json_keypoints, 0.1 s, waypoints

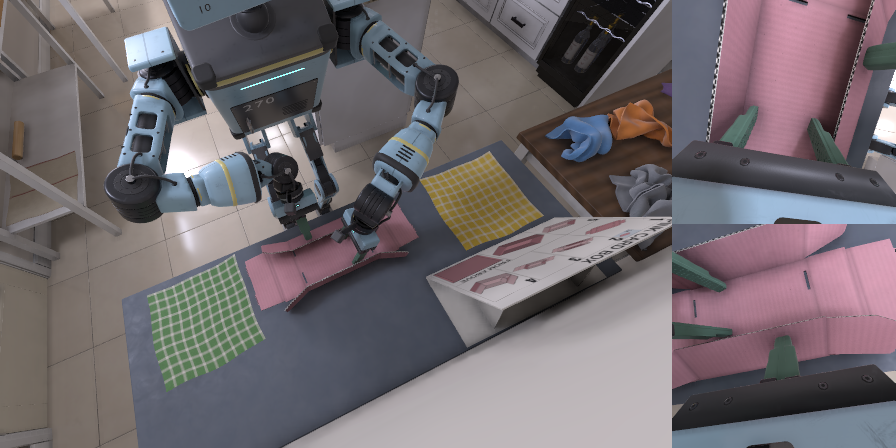R 484 -68 37, 54 1 -84, 2 -100 1, 0. L 565 28 17, 1 -31 -95, -100 -2 0, 70. Base. Camera 870 -93 819, -44 13 -89, 39 92 -6
{"right": {"points": [419.1, -68.4, 137.5, 484.0, -57.7, 36.6, 484.4, -77.7, 36.7]}, "left": {"points": [563.6, 64.7, 131.3, 519.5, 26.9, 17.0, 609.7, 28.7, 17.3]}, "base": [0.0, 0.0, 0.000]}

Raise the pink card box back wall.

{"right": {"points": [422.5, -69.6, 132.0, 486.5, -58.4, 30.5, 486.9, -80.2, 30.7]}, "left": {"points": [562.8, 65.0, 121.6, 518.2, 28.4, 7.1, 608.4, 29.1, 7.3]}, "base": [-0.3, 0.0, 0.000]}
